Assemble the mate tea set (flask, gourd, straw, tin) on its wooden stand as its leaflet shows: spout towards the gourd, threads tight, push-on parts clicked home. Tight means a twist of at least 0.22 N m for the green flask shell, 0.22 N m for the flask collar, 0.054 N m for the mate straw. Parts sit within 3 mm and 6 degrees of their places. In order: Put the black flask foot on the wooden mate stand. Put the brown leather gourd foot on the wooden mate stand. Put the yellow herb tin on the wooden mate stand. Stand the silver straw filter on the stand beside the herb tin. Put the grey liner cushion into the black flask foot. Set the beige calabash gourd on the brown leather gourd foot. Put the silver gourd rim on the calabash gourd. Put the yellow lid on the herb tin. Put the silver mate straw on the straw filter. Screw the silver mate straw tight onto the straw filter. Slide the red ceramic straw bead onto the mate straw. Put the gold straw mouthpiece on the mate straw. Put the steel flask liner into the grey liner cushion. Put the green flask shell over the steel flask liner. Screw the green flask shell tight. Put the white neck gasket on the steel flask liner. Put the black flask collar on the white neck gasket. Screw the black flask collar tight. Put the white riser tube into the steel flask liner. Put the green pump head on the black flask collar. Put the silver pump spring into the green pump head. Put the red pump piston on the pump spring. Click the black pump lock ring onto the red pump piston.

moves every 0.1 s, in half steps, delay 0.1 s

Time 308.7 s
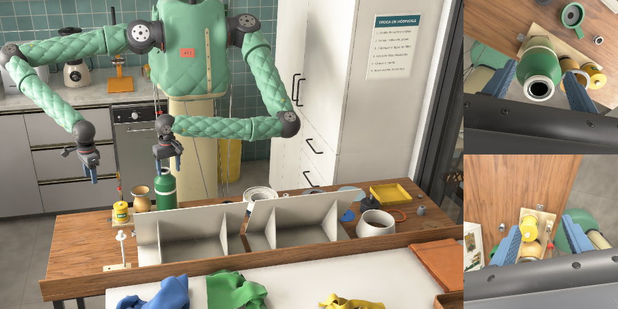C529 R359765680500600500440500580061e273660758 L441765685500600500415500447078e564718719

L551554440500470500500
L544566447499470498500
L535576456497470500500
L529584465498470501500e492534520
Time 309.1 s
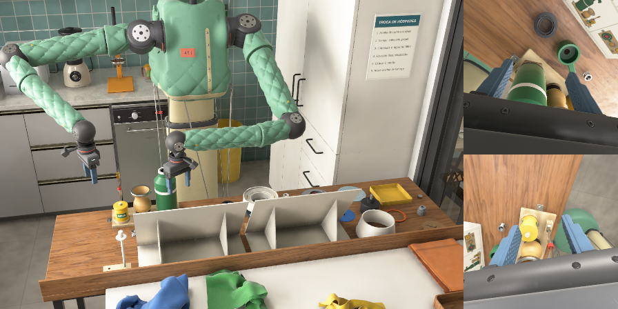C529 R359765680500600500440500580061e273659758 L451778673500600500429500429078e567723723

L523588477500472500500e487536519
L516588484500472500500e478540520
L510586493498474501500e474540523
L505566497497478500500e475532517
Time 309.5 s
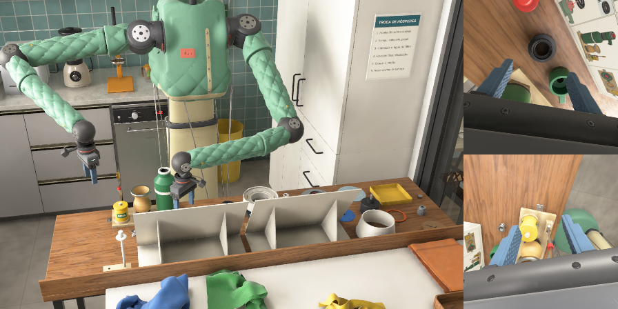C529 R359765680500600500440500580061e273659758 L455797667500600501446501416078e565731729

L503544500497486500500e480522509
L501522502
L502506503500498500500
hold
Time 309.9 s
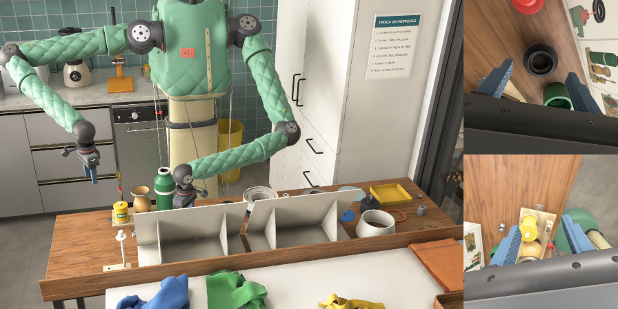C529 R359765680500600500440500580061e273660758 L455806667500600500454500411078e564734731

hold
L501518502
L501538502
L500546503
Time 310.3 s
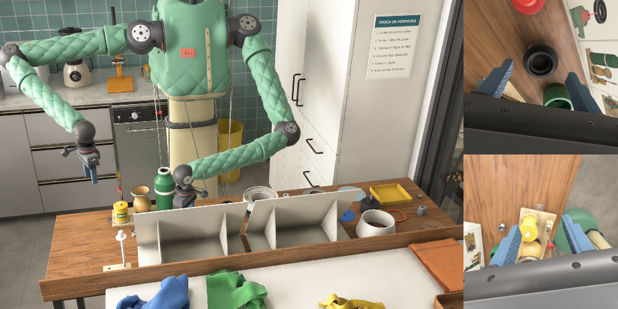C529 R359765680500600500440500580061e273660758 L456809667500600500454500411078e563736732

L501540502
L502530503
L501518502
L501508502
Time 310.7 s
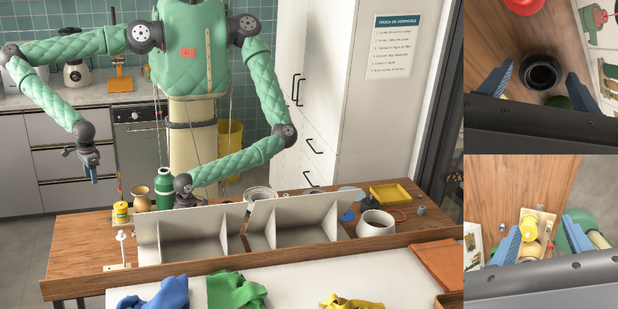C529 R359765680500600500440500580061e273660758 L455817667500600500454500411078e561738733

Le490496492
hold
L501496502498500501470
hold
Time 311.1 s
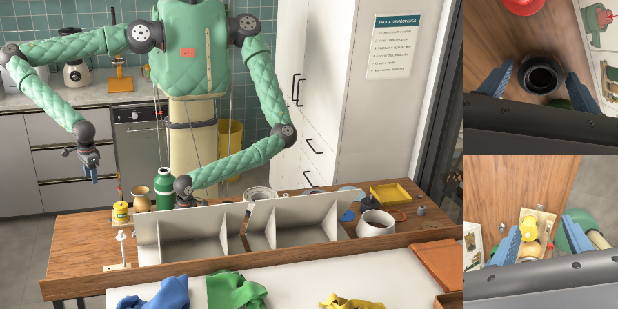C529 R359765680500600500440500580061e273660758 L455818667500600500454500411078e561738733

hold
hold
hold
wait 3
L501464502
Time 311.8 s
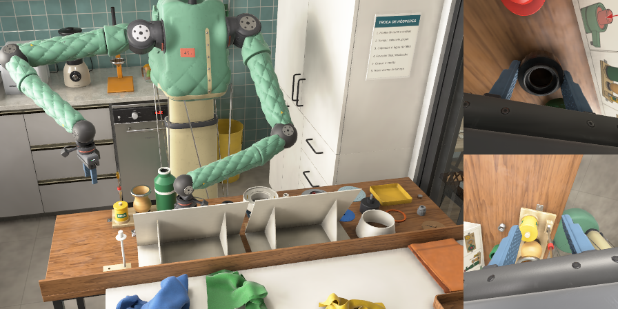C529 R359765680500600500440500580061e273660758 L455818667500600500454500411059e561738733

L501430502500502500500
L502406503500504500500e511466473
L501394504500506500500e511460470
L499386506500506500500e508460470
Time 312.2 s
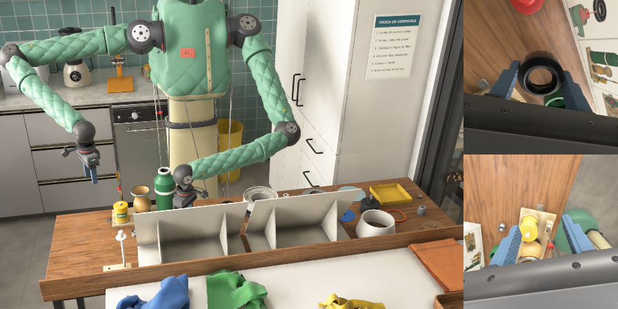C529 R359765680500600500440500580061e273660758 L455800667499600499451499413060e566732729

L495392511502506499500e502464472
L490390517502506499500e499464471
L484390526500506500500e495466472
L478398535500506500500e489472474
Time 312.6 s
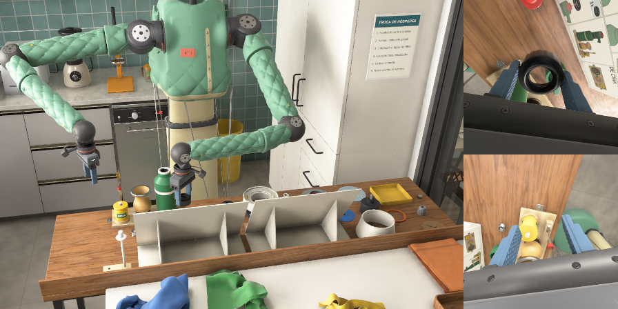C529 R359765680500600500440500580061e273660758 L453778670500600499448499415059e568724725

L469402543500508500500e479476473
L460414555502508499500e470482475
L452424568502506499500e461488476
L447442574500506500500e456496479
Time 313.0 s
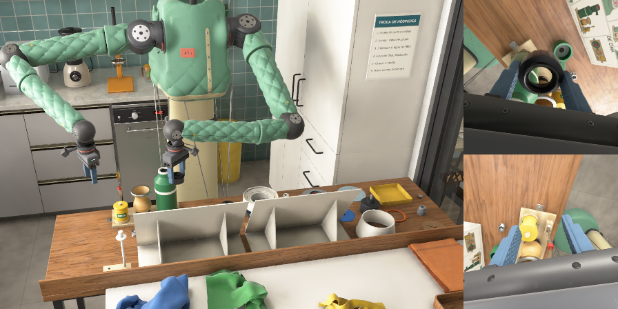C529 R359765680500600500440500580061e273660758 L445759681500600499443499418059e564720720

L443452576500506500500e451502483
L449476570501506502500e452510490
L460502557e465496485
L476524536500502500500e483478480
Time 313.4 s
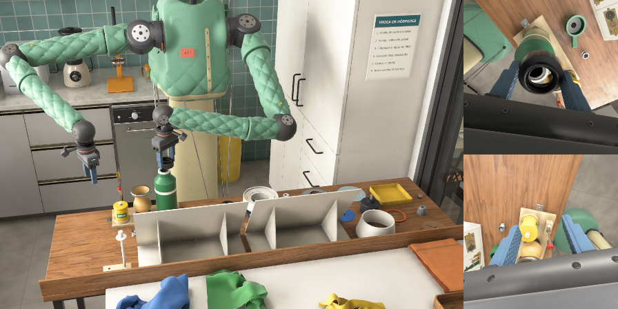C529 R359765680500600500440500580061e273660758 L433755695499600499440499420059e556721717

L493532515500502500500e492484489
L501524504
L502508503
hold
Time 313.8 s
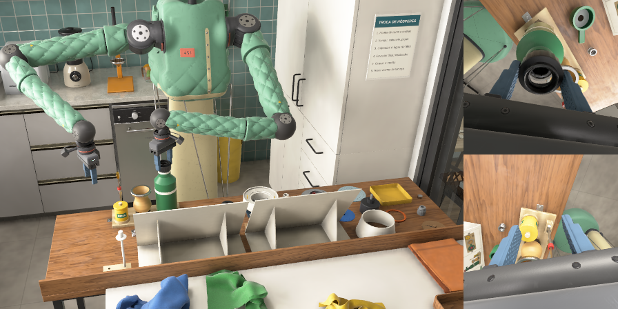C529 R359765680500600500440500580061e273660758 L432760696500600500440499420059e557719716

hold
L501496504
L502494503
hold
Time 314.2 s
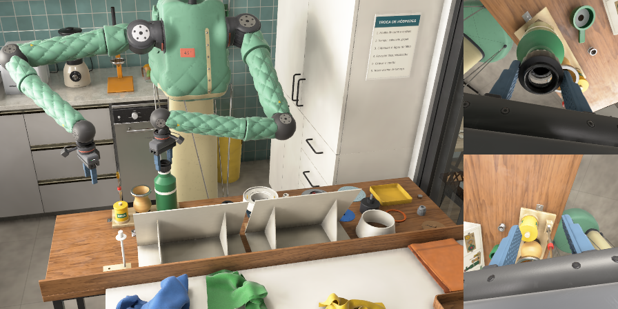C529 R359765680500600500440500580061e273660758 L432759697500600499440499420059e556719716

hold
hold
L501504502
L501510502502500499500
L502514503
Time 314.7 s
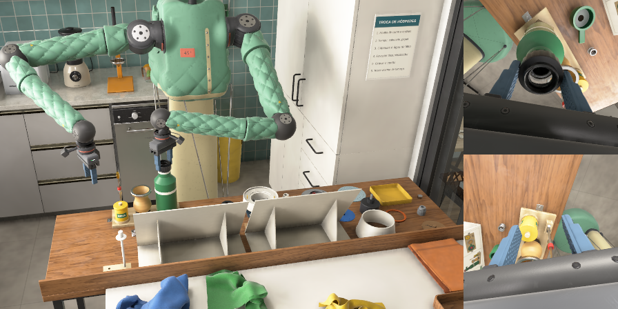C529 R359765680500600500440500580061e273660758 L432760697500600500440500420059e556719716

L501516504
L501518504
L502516503
L504508502
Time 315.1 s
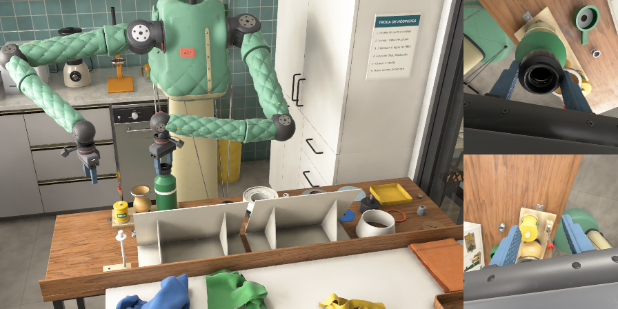C529 R359765680500600500440500580061e273660758 L432765697500600500440500420059e556721718

hold
L501500502
hold
L501500502498508501500
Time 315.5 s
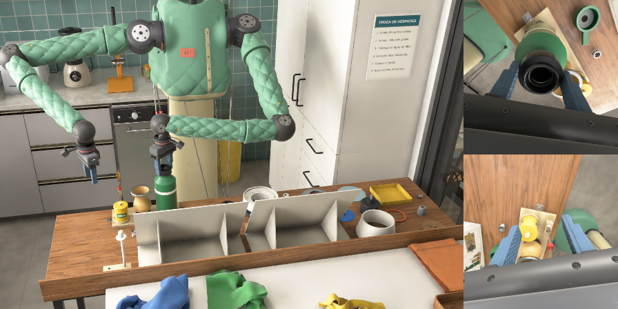C529 R359765680500600500440500580061e273660758 L432765697500600501440501420059e556721718

L501500502498544501500e499472481
L501500502498582501500
L501500502498602501500
L501500502498604501500e499442467
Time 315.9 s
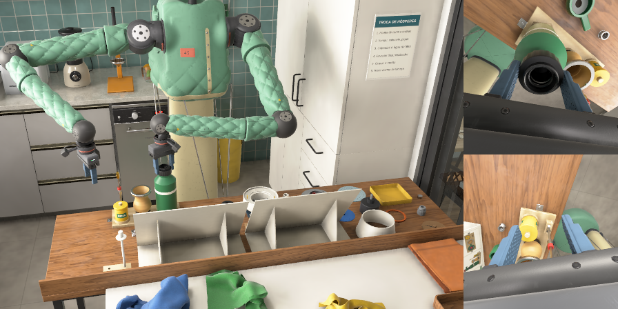C529 R359765680500600500440500580061e273660758 L432765697500600500408501460059e557713713

L501500502498604501500
L501500502498606501500
L501500504500606500500e494446475
L502500503500606500500
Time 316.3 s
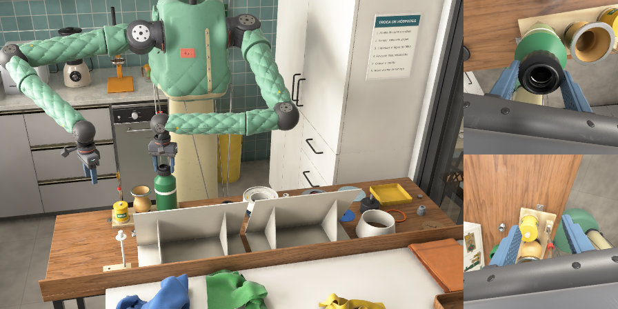C529 R359765680500600500440500580061e273660758 L432765697500600500406501535059e558701707

L502500503500606500500
L502500503500606500500e490452478
L501500504500608500500
L500500503500606500500
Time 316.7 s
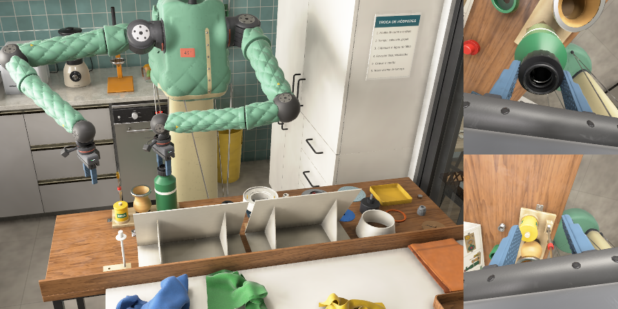C529 R359765680500600500440500580061e273660758 L432765697500600500458500591059e557690703

L500500503500606500500
L502500503500606500500e483456483
L502500503500604500500
L501500504500606500500
